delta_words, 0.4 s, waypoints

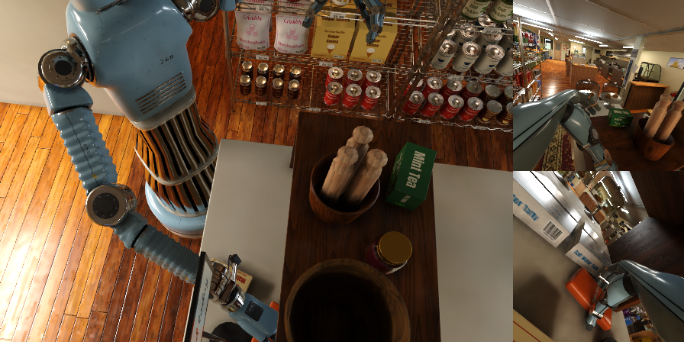R 36 1139 51, -7 97 -21, 89 -3 -46, 71, tips 16 45 128, 25 133 127, 6 133 127, -11 133 122, -27 135 106. L 172 645 608, -23 66 -72, -96 -3 27, 108, tips 16 -23 126, 25 -155 127, 6 -155 127, -11 -156 122, -28 -156 103. Camera 1157, 0 91 41, 100 0 0

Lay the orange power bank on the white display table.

R up 3 away 1 tipaway 0 close 26t500519501i500486501m500493500r500492500l500496500 L up 1 away 1 tipaway 0
